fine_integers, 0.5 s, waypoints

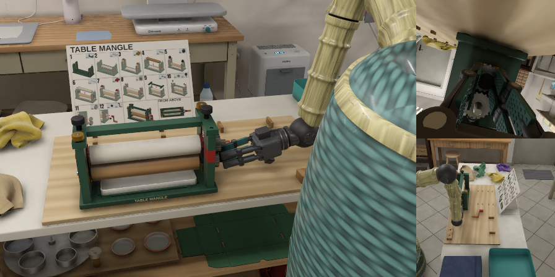R 553 -427 85, 68 70 -22, -72 70 0, 23. Base. Camera 64 462 706, 46 -74 -49, -84 -54 2
55329,-42741,8541,-7093,16837,5744,2327,0,0,0

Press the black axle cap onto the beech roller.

54974,-43024,8529,-7092,16800,5703,1425,19,0,17
